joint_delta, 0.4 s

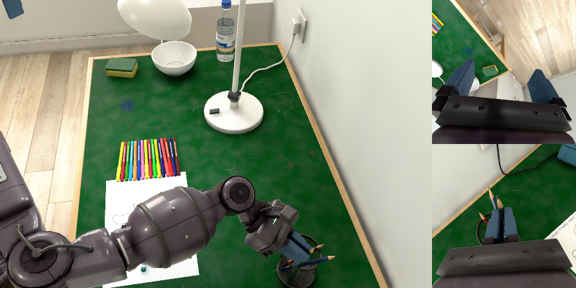R joints -17 73 57 87 -153 64 78, 468 -910 137, 12 -86 -49, -99 -14 -1, 7. L joints 154 48 -62 119 -57 100 -69, 494 -26 355, 0 0 -100, 0 100 0, 94. Torso joints 47. Camera 54 -1016 871, 54 41 -73, 60 -80 0

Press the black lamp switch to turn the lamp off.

R500500500500500500500519
